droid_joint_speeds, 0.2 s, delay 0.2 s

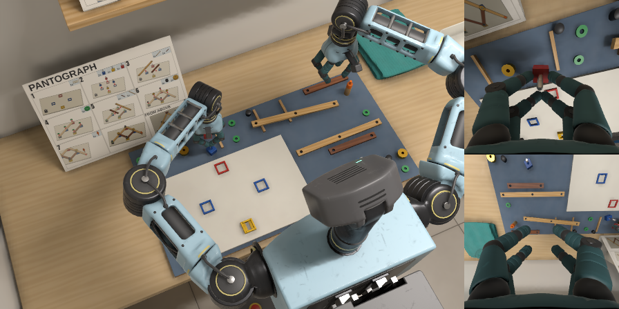R joints 126 45 -109 90 -65 97 133, 490 -227 1123, 0 0 -100, 0 100 0, 32, tips 19 -24 131, 19 24 131, -19 24 131, -19 -24 131. L joints 94 26 -104 80 -85 78 -53, 539 114 914, 2 0 -100, -27 -96 -1, 19, tips 19 16 130, 19 -19 131, -19 -5 130, -19 6 130. Torso joints 690. Base. Camera -139 309 2242, 41 -16 -90, -39 -92 -1

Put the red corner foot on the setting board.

[0.00, 0.00, 0.00, -0.01, 0.00, 0.00, 0.00, 0.71, 0.000, 0.000, 0.000, 0.000, 0.000, 0.000, 0.000, 0.000, 0.000, 0.000, 0.000, 0.000, -0.11, 0.11, -0.11, 0.44, -0.19, -0.15, 0.71, 0.97, 0.000, 0.000, 0.000, 0.000, 0.000, 0.000, 0.000, 0.000, 0.000, 0.000, 0.000, 0.000, 0.000, 0.000, 0.000, 0.00]
